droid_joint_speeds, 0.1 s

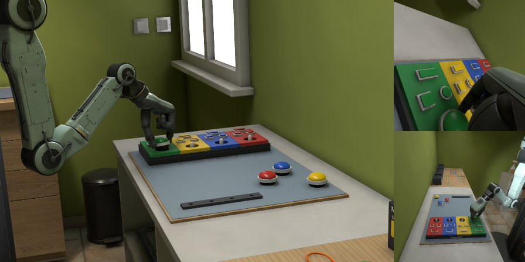R joints -45 -3 133 -6 -93 -10, 389 293 81, 13 -12 -98, 65 76 -1, 29, tips 20 23 148, 19 87 150, 8 54 75, -14 52 67. Torso joints 611. Base. Camera 678 -1611 572, -9 97 -24, 100 8 -5

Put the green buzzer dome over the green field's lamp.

[0.10, -0.03, -0.03, 0.17, 0.08, 0.02, 0.88, 0.000, 0.000, 0.000, 0.000, 0.000, 0.000, 0.000, 0.000, 0.000, 0.000, 0.000, 0.000, 0.000, 0.000, 0.000, 0.00]
